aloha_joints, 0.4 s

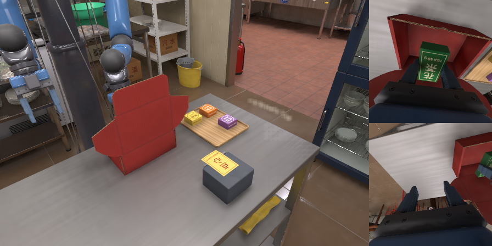R joints 8 -3 133 3 -107 -6, 453 -256 248, 41 0 -91, 1 100 0, 65. L joints -32 15 91 -8 -94 30, 517 -19 135, 26 1 -97, 0 100 1, 54. Torso joints 774. Base. Camera 1197 -325 635, -64 51 -58, 64 77 -3
[-0.557, 0.267, 1.586, -0.143, -1.632, 0.531, 0.58, 0.141, -0.047, 2.324, 0.060, -1.862, -0.106, 0.69, 0.774, 0.000, 0.000, 0.000]

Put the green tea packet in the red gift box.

[-0.594, 0.296, 1.544, -0.147, -1.621, 0.568, 0.55, 0.141, -0.048, 2.324, 0.060, -1.862, -0.106, 0.69, 0.774, 0.000, 0.000, 0.000]
